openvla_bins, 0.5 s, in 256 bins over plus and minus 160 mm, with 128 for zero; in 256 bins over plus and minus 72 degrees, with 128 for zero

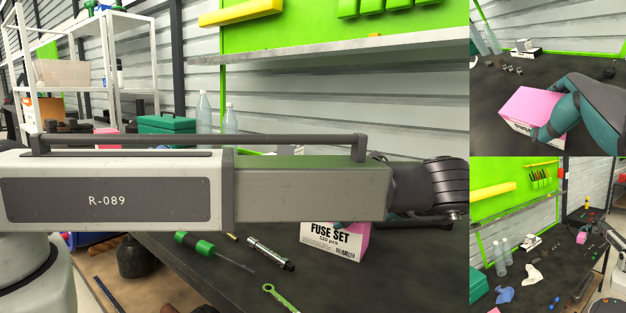R 242 129 598, -57 60 57, 58 -19 79, 76, tips 16 0 122, 22 92 122, 4 89 123, -13 89 120, -28 93 103. Camera 344, 0 -97 -24

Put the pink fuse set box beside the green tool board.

135 105 135 128 137 130 166 127 129 128 128 129 128 128 129 128 128 128 128 128 136 124
